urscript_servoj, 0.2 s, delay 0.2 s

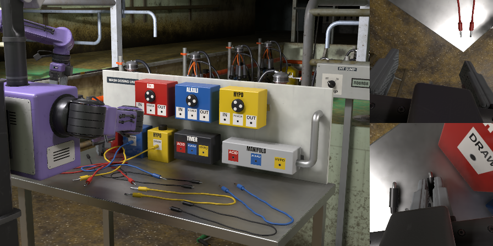R joints 77 -8 88 51 -94 -57 15, 618 179 22, 38 42 -82, 86 -48 16, 11. L joints 166 24 24 105 -5 -95 -6, 441 233 282, -6 13 -99, -91 -42 0, 94. Torso joints 670. Base. Camera -996 -1213 610, 83 51 -22, 52 -85 0
servoj([1.3519, -0.1318, 1.5443, 0.8948, -1.6326, -0.9951, 0.2597]) # right
rq_move(226) # right
servoj([2.9013, 0.4199, 0.4175, 1.8412, -0.0794, -1.6665, -0.1026]) # left
rq_move(0) # left
set_torso([0.670])
set_base([0.000, 0.000, 0.0000])

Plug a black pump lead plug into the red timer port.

servoj([1.4553, -0.0033, 1.5341, 1.2004, -1.6261, -1.1043, 0.4883]) # right
rq_move(255) # right
servoj([2.9020, 0.4197, 0.4178, 1.8439, -0.0806, -1.6640, -0.1017]) # left
set_base([0.000, 0.000, 0.0001])
